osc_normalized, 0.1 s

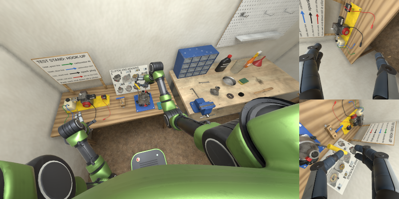R 664 -37 1197, 33 75 -58, 24 53 81, 26, tips 0 -22 145, 12 21 146, -12 21 146. L 426 385 1148, 69 33 -65, -58 -28 -76, 126, tips 0 75 145, 12 -74 147, -12 -74 147. Base. Head -12 58. Camera 100 -14 1834, 52 -11 -85, -21 -98 0

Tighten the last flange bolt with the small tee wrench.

[0.022, -0.019, -0.009, 0.000, -0.002, 0.264, 0.59, 0.000, 0.000, 0.000, 0.000, 0.000, 0.000, 0.000, 0.000, 0.000, 0.001, -0.002, 0.000, 0.000, 0.000, 0.000, -1.00, 0.000, 0.000, 0.000, 0.000, 0.000, 0.000, 0.000, 0.000, 0.000, 0.000, 0.000, 0.000, 0.000, 0.000]
